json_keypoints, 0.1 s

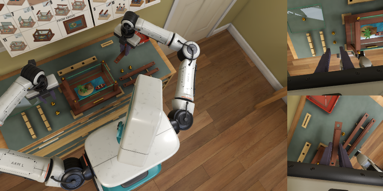R 527 -220 191, 0 0 -100, -89 -46 0, 21. L 414 226 216, 0 0 -100, 8 -100 0, 32. Base. Camera -20 146 1237, 24 -30 -92, -45 -87 17
{"right": {"points": [527.0, -219.6, 311.1, 545.3, -210.4, 191.1, 508.7, -229.3, 191.1]}, "left": {"points": [414.4, 225.7, 336.4, 416.4, 199.6, 216.4, 412.4, 251.6, 216.4]}, "base": [0.0, 0.0, 0.000]}

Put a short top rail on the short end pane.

{"right": {"points": [501.0, -181.8, 313.1, 507.1, -173.9, 193.1, 495.2, -190.1, 193.1]}, "left": {"points": [414.4, 225.8, 336.6, 416.5, 199.7, 216.7, 412.5, 251.6, 216.6]}}
